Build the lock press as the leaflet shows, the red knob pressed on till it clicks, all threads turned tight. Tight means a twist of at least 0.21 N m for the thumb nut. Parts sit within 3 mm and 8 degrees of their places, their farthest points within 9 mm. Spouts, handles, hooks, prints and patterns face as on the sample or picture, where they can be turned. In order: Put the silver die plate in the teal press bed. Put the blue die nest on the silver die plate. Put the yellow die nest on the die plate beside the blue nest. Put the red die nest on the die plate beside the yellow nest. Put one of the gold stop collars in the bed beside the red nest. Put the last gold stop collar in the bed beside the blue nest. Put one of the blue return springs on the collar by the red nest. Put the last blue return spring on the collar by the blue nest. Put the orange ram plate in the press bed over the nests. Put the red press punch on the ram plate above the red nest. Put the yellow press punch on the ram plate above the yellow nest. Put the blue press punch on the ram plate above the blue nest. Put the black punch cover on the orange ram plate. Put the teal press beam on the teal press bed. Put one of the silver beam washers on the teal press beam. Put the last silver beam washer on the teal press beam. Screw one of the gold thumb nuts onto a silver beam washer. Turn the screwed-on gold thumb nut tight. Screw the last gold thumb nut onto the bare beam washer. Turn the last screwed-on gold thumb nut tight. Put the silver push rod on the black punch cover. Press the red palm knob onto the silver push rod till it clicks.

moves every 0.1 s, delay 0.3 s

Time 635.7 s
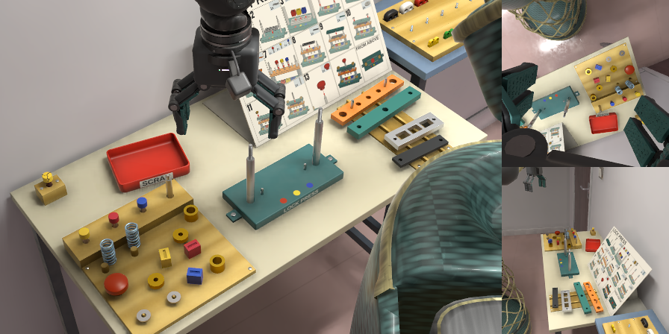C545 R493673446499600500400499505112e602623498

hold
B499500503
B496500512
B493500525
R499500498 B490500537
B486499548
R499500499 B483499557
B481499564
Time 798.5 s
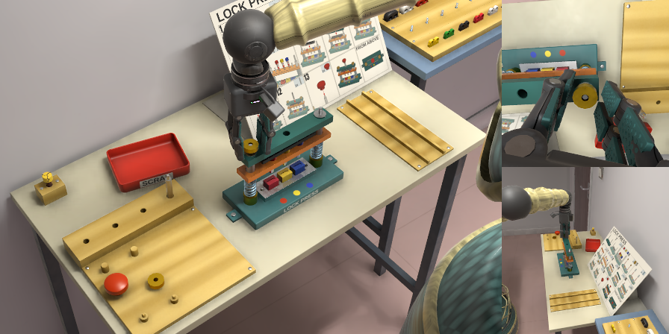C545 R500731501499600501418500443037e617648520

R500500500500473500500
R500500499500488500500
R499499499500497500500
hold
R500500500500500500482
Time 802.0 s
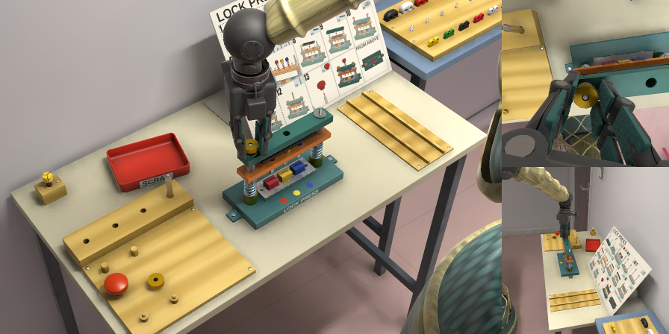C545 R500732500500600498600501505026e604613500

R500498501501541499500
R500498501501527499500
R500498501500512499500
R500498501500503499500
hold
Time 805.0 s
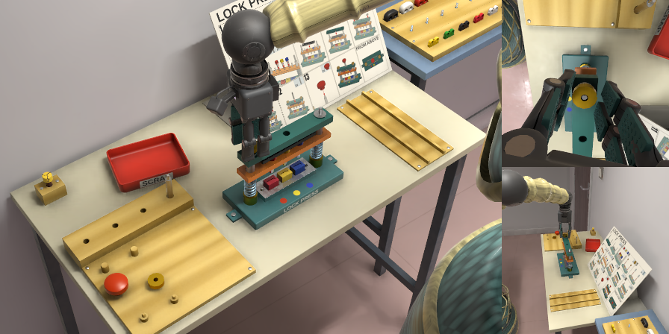C545 R500732501500600501443499582037e614637515

R500500500499448500500
R500500500499449499500
R500500499500448500500
R499500499500448500500
R500500500500448500500
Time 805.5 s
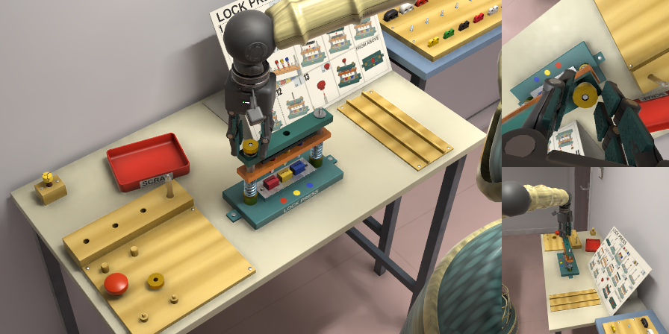C545 R500731501500600501400500499037e616645519

R500500500500449500500
R500501499499453500500
R500500499500459500500
R500500500500472500500
R499500500500488500500e500506502
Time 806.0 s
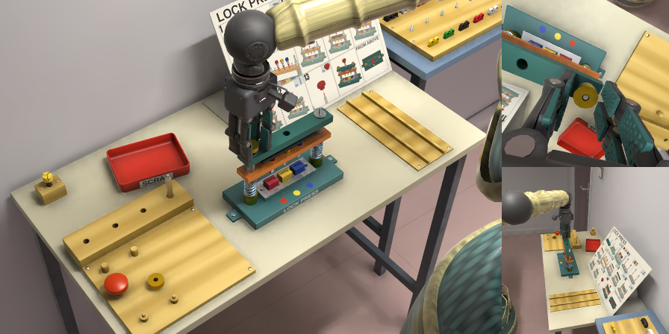C545 R500732501499600500443499418037e618651521

hold
hold
R500499499500500499483
hold
R500500500
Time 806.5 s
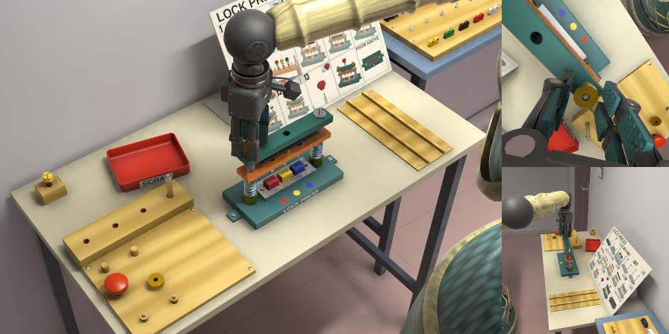C545 R500732501499600500466499406037e618653522

hold
hold
R500500500500500500493
R500500500500508501500
R500500500500521500504
R500500500501535500500
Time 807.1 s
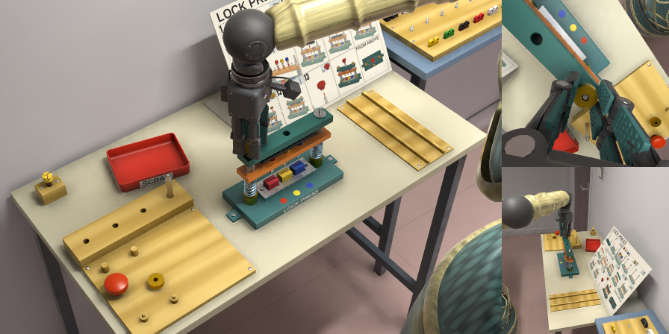C545 R500731501500600500466500406025e617653522

R499500500501545500500
R499500500501550500500
R499500500501552500500
R500500500501552500500
R500500500501552500500
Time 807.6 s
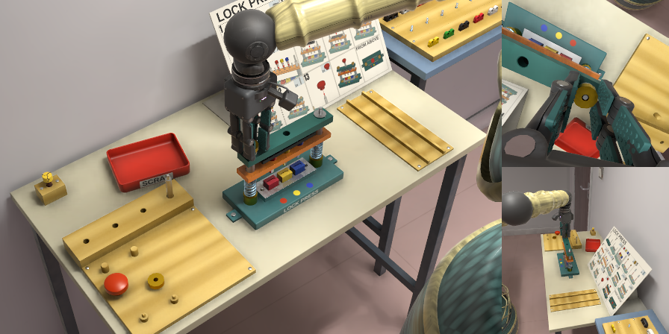C545 R500731501499600500420499439025e617648520

R500500500501551500500e497490496
R499500500501552500500
R499500500500552500500
R499500500501552500500
R500500500501552500500
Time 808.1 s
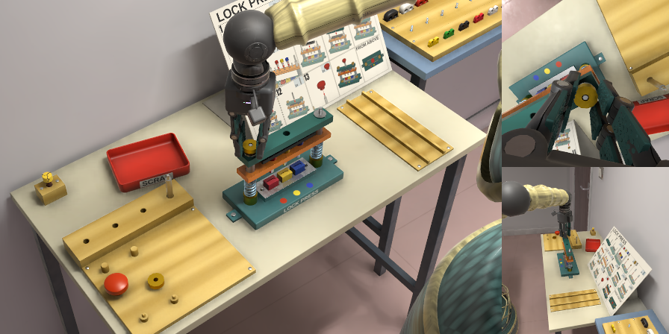C545 R500732501500600501406499533025e615642518

R500500500501552500500
R500500500501552500500
R500500500501552500500
R500500500501551500500
R500500500501551500500
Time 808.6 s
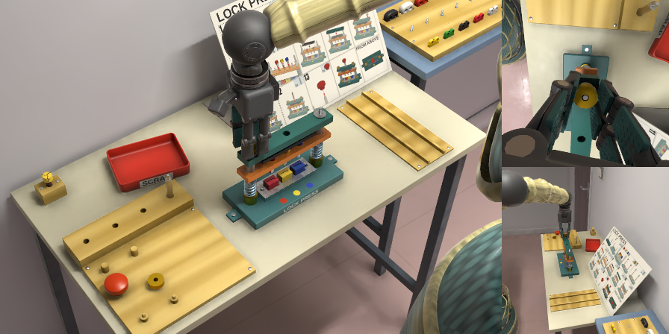C545 R500732501501600500476500597025e613633514

R500500500501552500500
R500500500501552500500
R500500500501552499500
R500499500501551499500
R500499500501552499500
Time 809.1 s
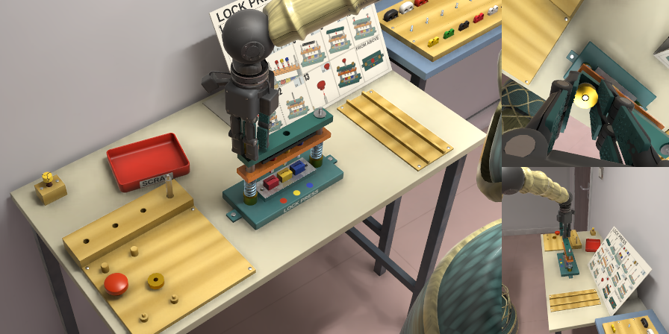C545 R500732501500600499574500567025e609624508

R500499500501552499500
R500499500501552499500
R500499500501551499500
R500499500501547499500
R500499500501540499500
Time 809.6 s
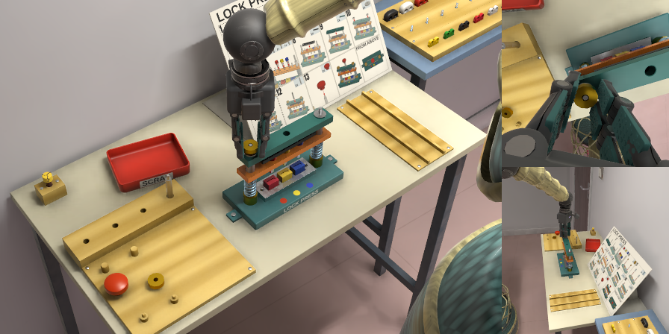C545 R500732501500600499597500475025e604612499

R500499500500528499500
R500499500500513499500
hold
hold
R500499500500500500512
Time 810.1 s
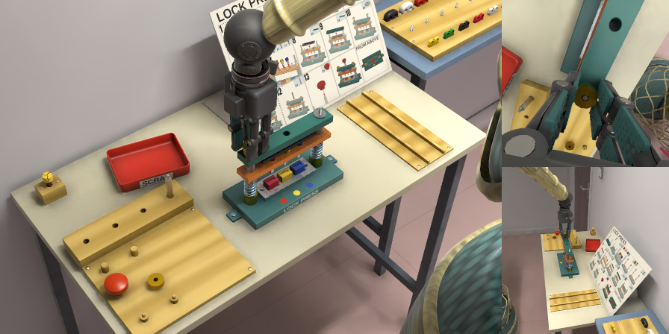C545 R500732501500600499564500423025e598604491

hold
hold
R499499500
R499500500500497500500
R500500499500485500500
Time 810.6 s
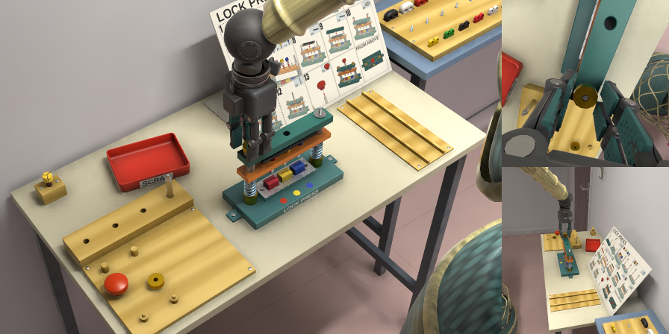C545 R500732501499600499564500423037e598604491

R500500499500472500500
R500500500500460500500
R500501500500452500500
R500501500500449500500
R500500500500448500500
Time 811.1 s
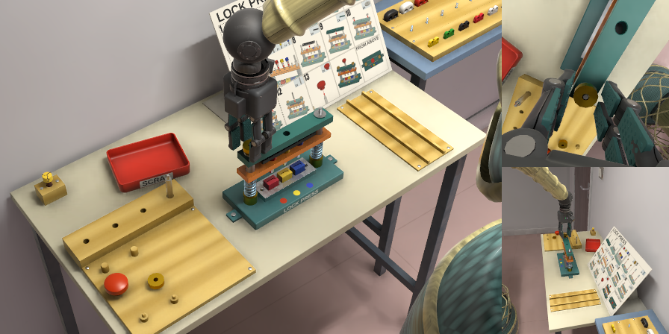C545 R500732501500600499584500446037e601609496

R500500500500449500500
R500500500500448499500
R500501499499448499500
R500500499499449500500
R500500500499448500500
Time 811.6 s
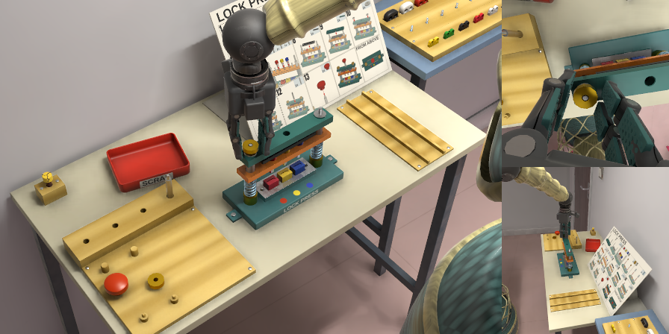C545 R500732501501600500588499548037e608621506

R500500500500448500500
R499500499500449500500
R499500499499449500500
R500501500499448500500
R500500500500448500500
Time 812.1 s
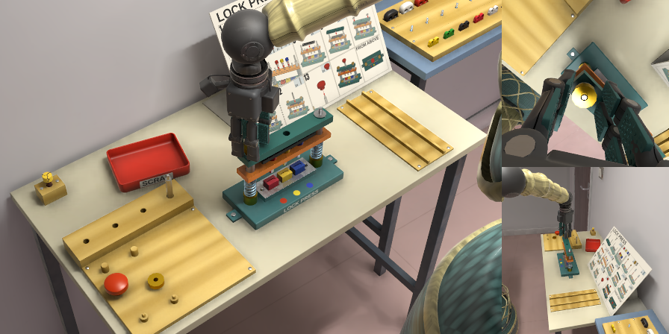C545 R500732501501600501509499600037e612632513

R500500499500449500500
R499500499500449500500
R500500500499448500500
R500500500499448500500
R500501500500448500500
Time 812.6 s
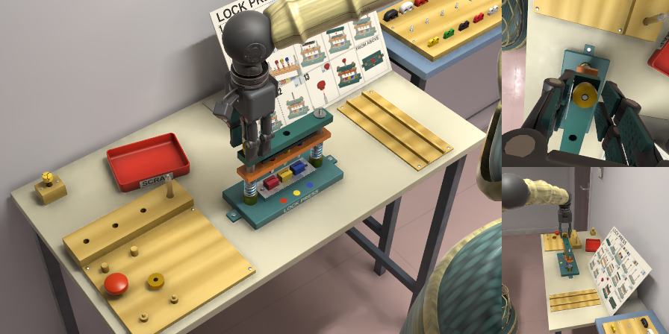C545 R500732501500600501429499570037e615640517

R500500499500448500500
R500500499500448499500
R500500500500448500500
R500500500499448500500
R500500499499449500500
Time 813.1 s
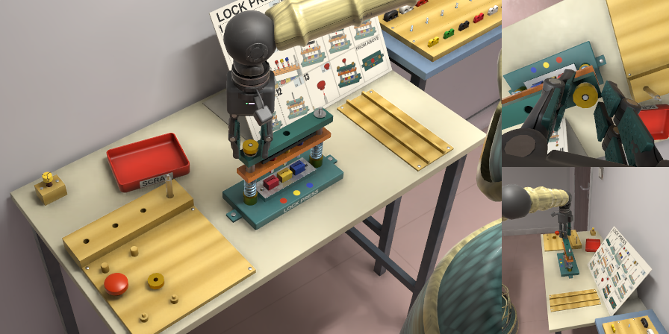C545 R500732501499600501402499479037e617647520

R499500499500456500500
R499500499500465500500e500510503
R500500500500480500500
hold
hold
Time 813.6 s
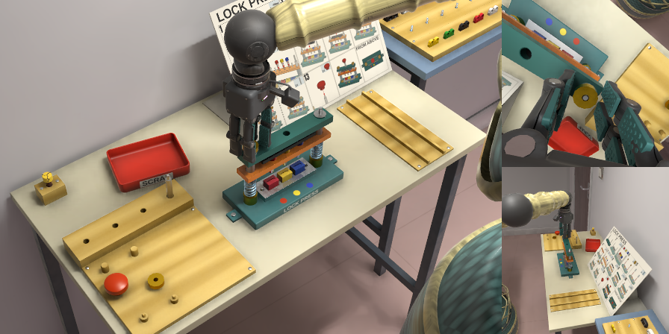C545 R500732501499600500456499410037e618653522

R499500499500500500483
hold
hold
hold
R500499500500503500500
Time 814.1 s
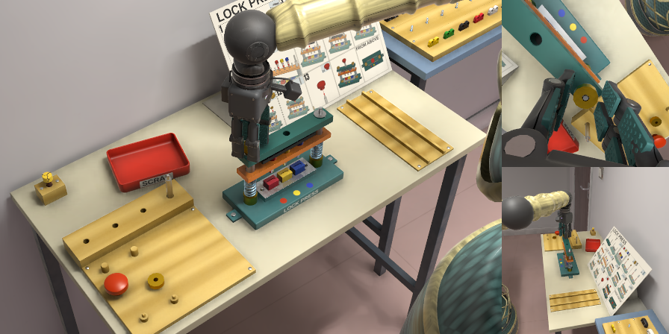C545 R500732501499600500466499406026e618654522

R500499500500515500500
R500499500501528500493
R500499500501540500504
R499499500500548500500
R499499500500551500500
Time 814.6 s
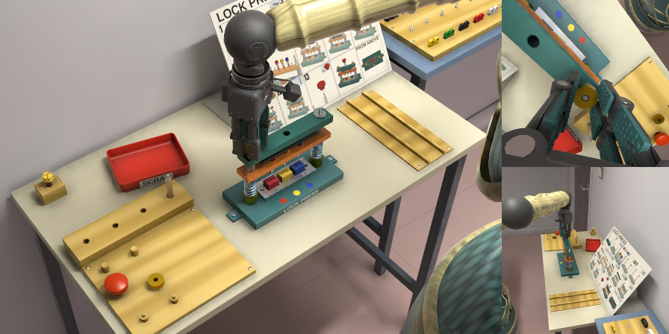C545 R500732501499600500452499412025e618652521

R500499500501551500500
R500499500501552500500e497489496
R500499500501552500500
R500499500500552500500
R499499500500552500500
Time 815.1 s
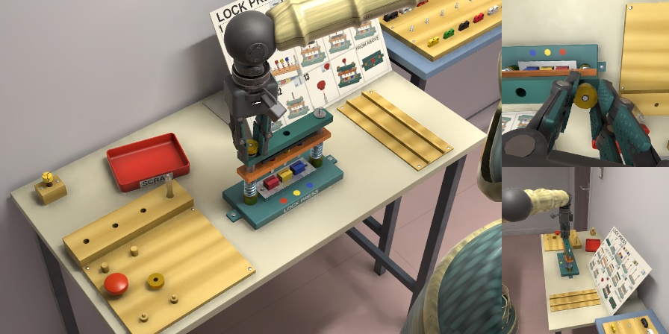C545 R500732501499600501400499494025e617646519

R499499500501551499500
R499499500501552499500
R500499500501552500500
R500499500501552500500
R500499500501552500500
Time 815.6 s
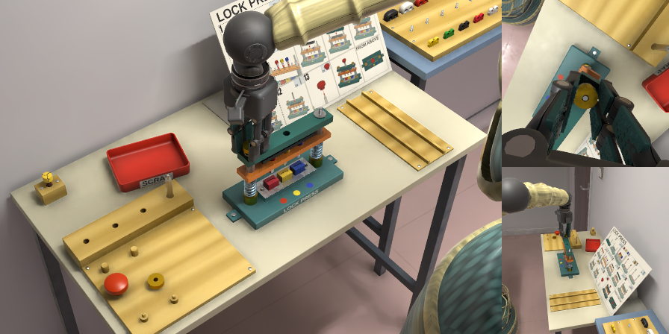C545 R500732501500600501432500574025e614638516

R500499500501551500500
R499499500501552500500
R500499500501552500500
R500498500501552500500
R500498500501552499500
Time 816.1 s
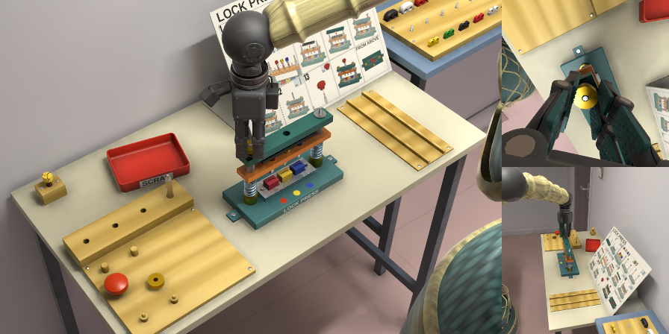C545 R500732501501600500533500594025e611629512

R500498500501552499500
R500498500501552499500
R500498500501551499500
R500498500501551499500
R500498500501551499500
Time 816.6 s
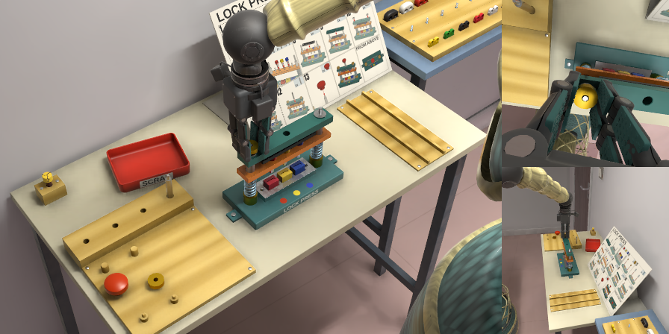C545 R500732501500600499594500533025e607619505

R500498500501551499500
R500498500501545499500
R500498500501534499500
R500497500501519499500
R500497501500507499500
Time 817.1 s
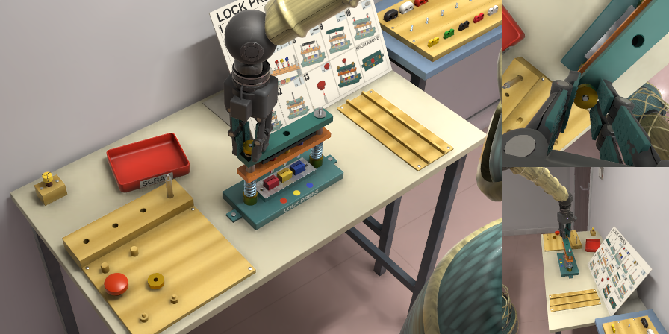C545 R500733501499600499577500436025e600607494

hold
hold
R500497500500499499512
hold
hold
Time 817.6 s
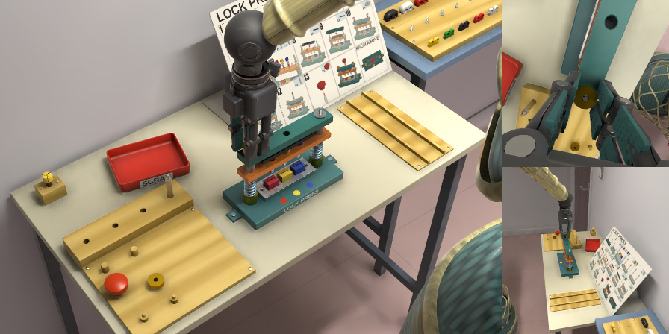C545 R500733501499600499564500423025e598604492

R500499500500500500500
R499501500500492500500
R500501500500479500500
R500500500500465500500
R500500499500455500500
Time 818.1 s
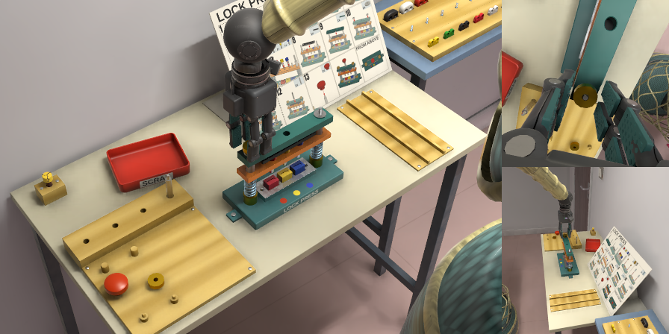C545 R500732501500600499565500424037e598605492

R500501499500450500500
R500501500500449499500
R500500500500448500500
R500500499499449500500
R500500499499448500500
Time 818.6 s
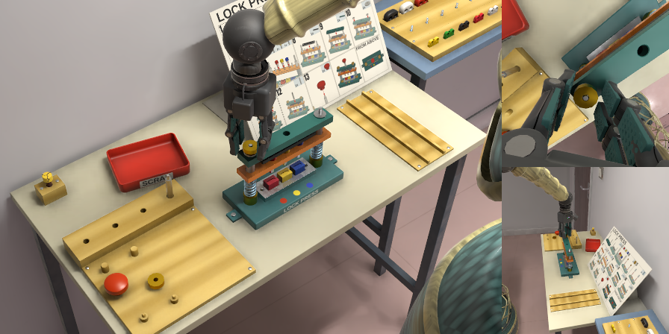C545 R500732501500600500600500491037e605616502

R500500500500449500500
R500500500500449500500
R500500500499449500500
R499500500499448500500
R500501500500448500500
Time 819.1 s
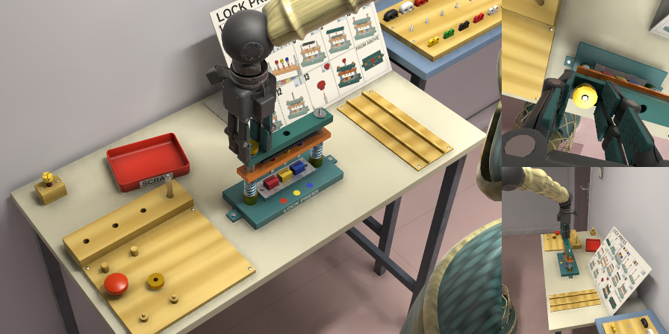C545 R500732501501600500563499578037e610627510

R500501499500449500500
R500500499500448500500
R500500500500449500500
R500500500500448500500
R499500499499448499500
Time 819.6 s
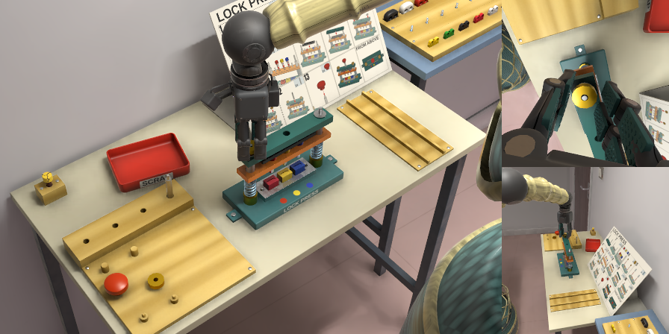C545 R500732501500600501470499595037e614637515

R499500499499448499500
R499500500500449500500
R501500500500449500500
R501500499499449500500
R499500499499449500500e503517506
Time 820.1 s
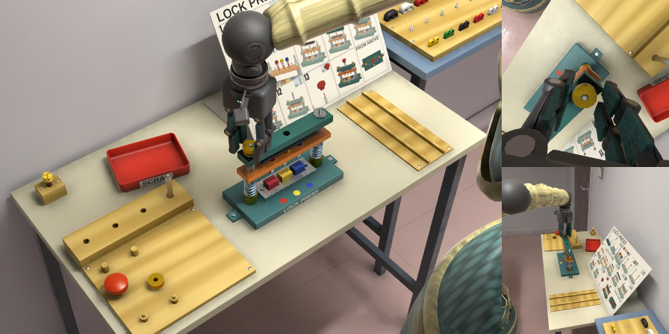C545 R500732501500600501404500527037e616644519

R499500500500448500500
R500500500500448500500
R500499499500452500500
R500500499500459500500
R499500500500473500500
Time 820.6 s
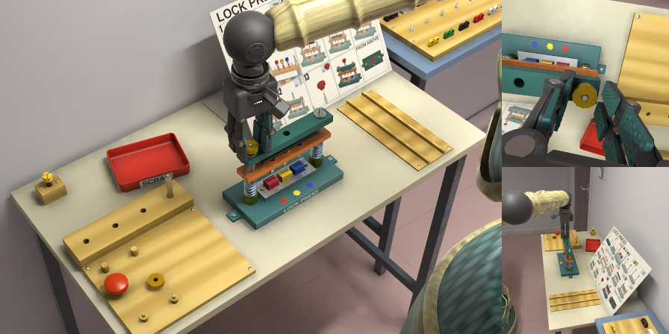C545 R500732501499600500423499436037e617652521

R500500500500488500500
R500500499
hold
R500500499500501500483
R500500500
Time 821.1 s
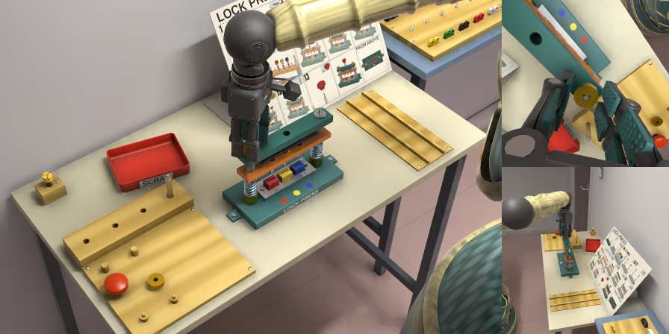C545 R500732501499600500466500406037e618654522

hold
hold
hold
hold
R500500500500507500490
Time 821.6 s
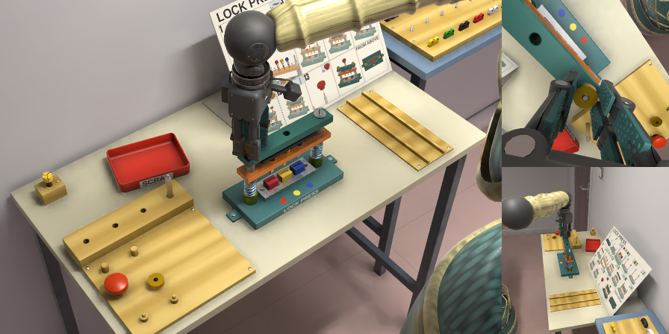C545 R500732501499600500466500406027e618654522

R500500500500520500500
R500500500500534500500
R500500500500544500500
R500500500500549500500
R500500500500550500500e498492497
R500500500501551500500
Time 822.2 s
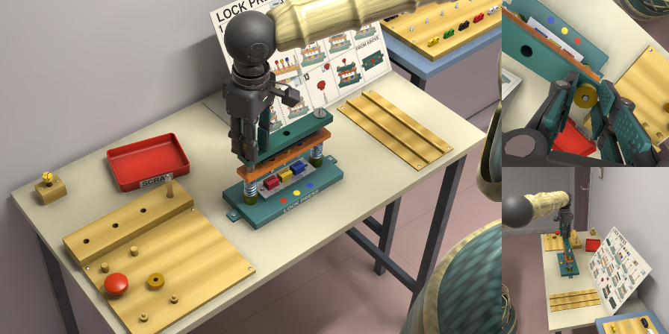C545 R500732501499600500427499432027e617651521

R500500500501551500500
R499500500501551500500
R499500500501551500500
R499500500501550500500
R500500500501550500500
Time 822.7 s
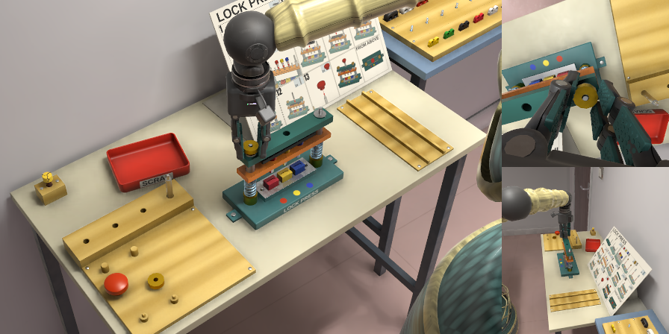C545 R500732501499600501402499521027e616645519

R500500500501550500500
R500500500501551500500
R499500500501551500500
R499499500501551500500
R499499500501551500500e495486493
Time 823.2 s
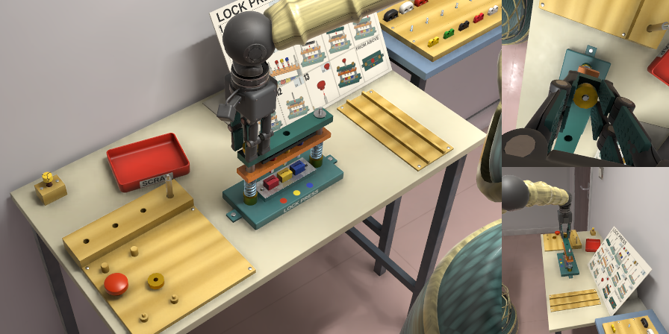C545 R500732501500600500452500588027e614637515

R499499500501551500500
R499499500501550499500
R499499500501550499500
R500499500501551500500
R500499500501551500500
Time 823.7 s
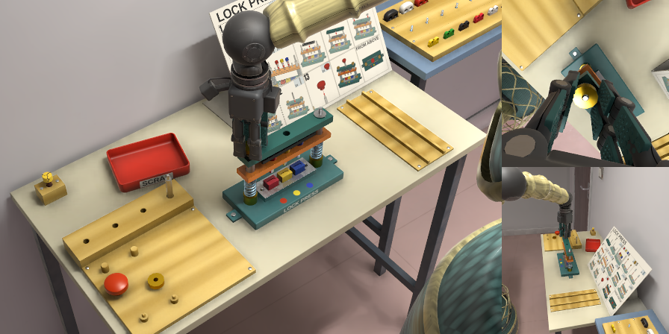C545 R500732501500600499546500589027e611629511

R500499500501552499500
R499499500501551499500
R499499500501547499500
R500499500501540499500
R500499500501528499500
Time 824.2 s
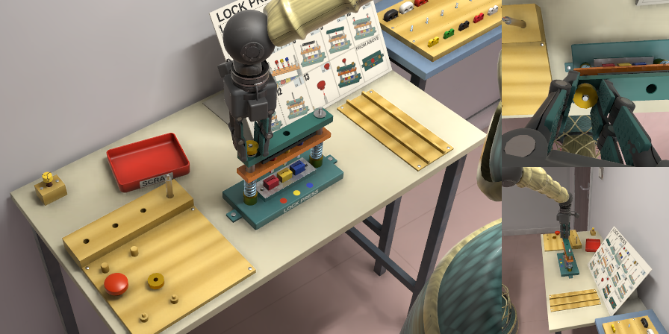C545 R500733501500600498600500504027e607618504

R500498500501513499500
hold
R500498500500501500500
hold
R500498500500500500504
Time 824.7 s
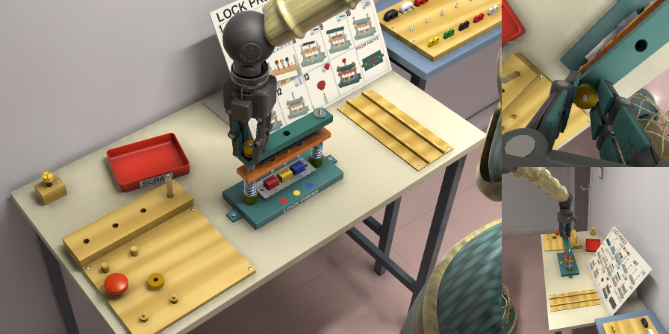C545 R500733501500600499593499463025e603612499

R500498500500503500500
R500498500500509500500
R500498500500513500500
R500497500500514500500
R500497500500511500500
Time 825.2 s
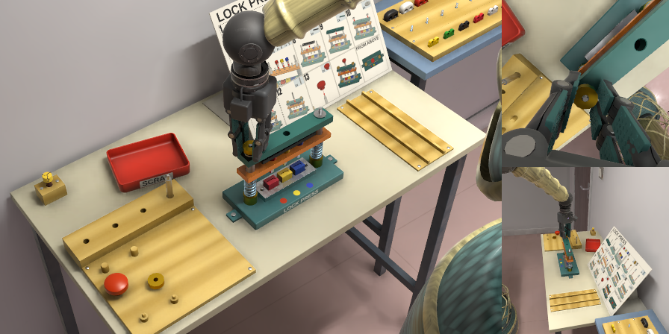C545 R500733501500600499592500460025e603612499

R500497500501506500500
hold
hold
R500497500500507500500
R500497500500513500500
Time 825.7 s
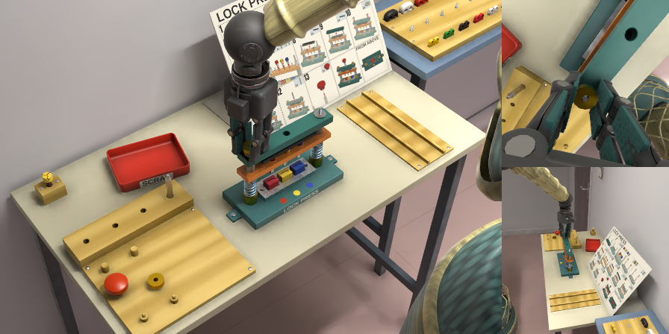C545 R500733501500600499584500445024e602610497

R500497500500515500500
R499497500500514500500
R500497500500509500500
hold
hold
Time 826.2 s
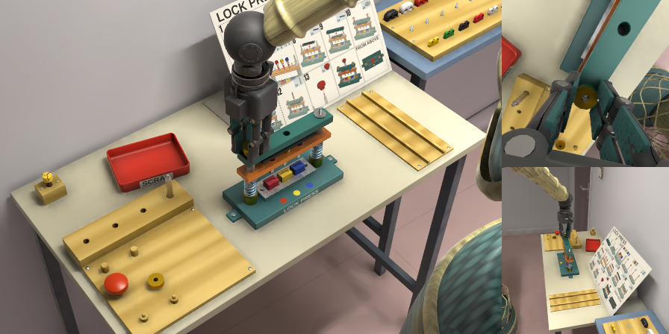C545 R500733501499600499572500431025e600608495

R500497500500502500512
hold
hold
hold
hold
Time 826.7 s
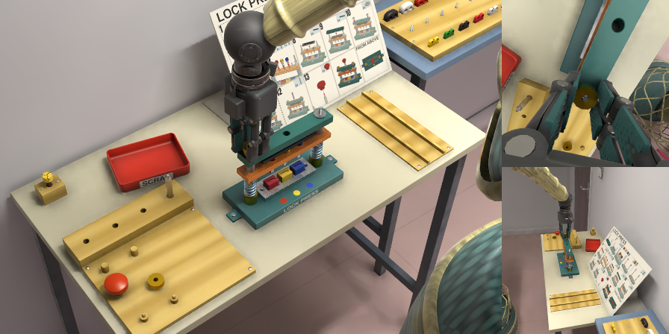C545 R500732501499600499570500429037e600607495

hold
R500499500
R499493500
R499486499500499499506
R497481496501493499500
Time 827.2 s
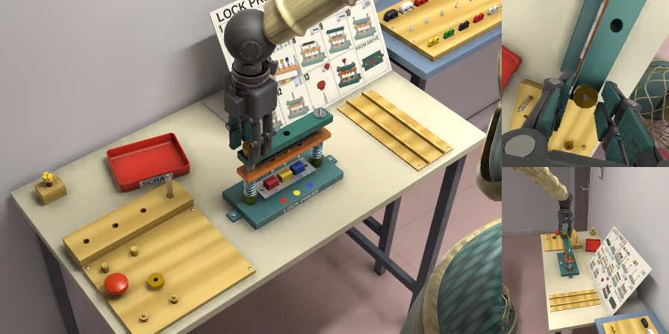C545 R500732501499600499570500429037e600607495

R494479492500486500500
R489487487500476500500
R486496483500467500500
R484502481500464500500
R483502481500462500500
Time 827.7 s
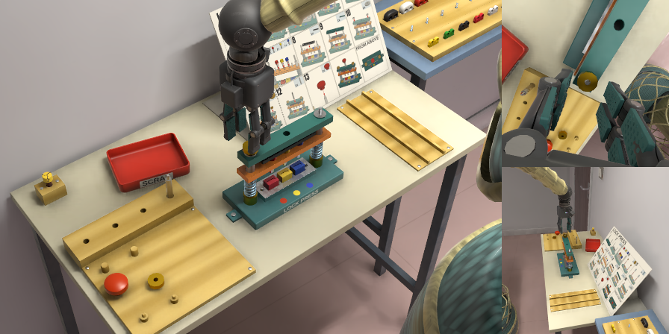C545 R497723497500600500587500451043e602606494

R484503481500462500500
R483504481499463500500
R483507481499463500500
R483509480500462500500
R484511481500462500500
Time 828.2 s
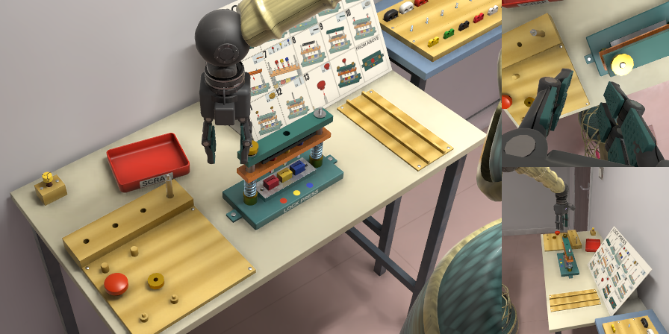C545 R489725487501600500599499513043e596614499

R484513480500462500500
R483516481499463501500
R483517481499462501500
R484518481500462500500
R484518480500463500500
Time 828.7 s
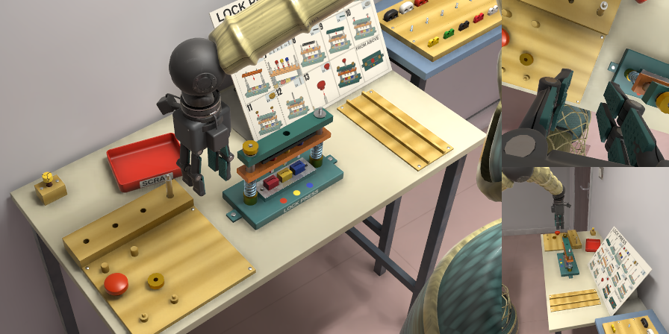C545 R479732476500600500560500580043e586625504

R484518480500463500500
R484519481500462501500
R483519481500462501500
R483519481500462500500
R483518480499462500500
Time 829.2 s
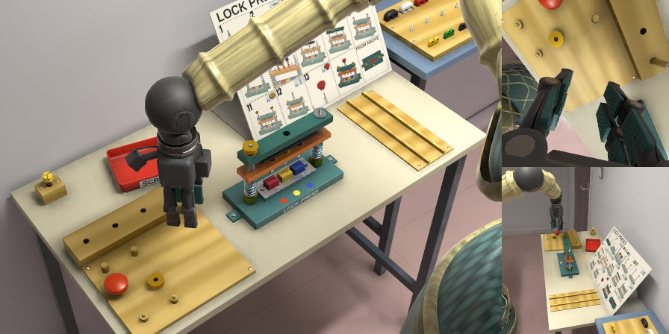C545 R470743465500600501492499600043e574636506

R484518480499462500500
R485519482500464501500
R486519484500468501500
R490521488500477500500
R495522493500487500500
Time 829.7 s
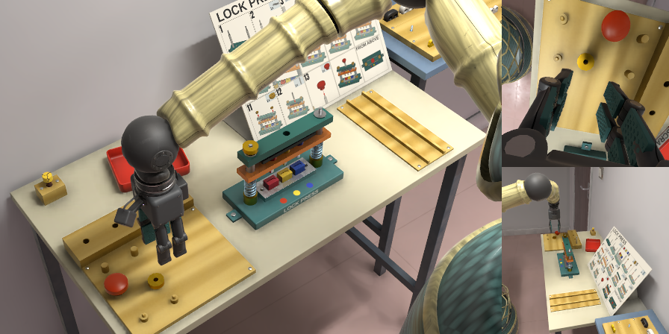C545 R461753455499600500429499570043e562649505

R498516497
R500508499500499500500
R500503500
hold
hold
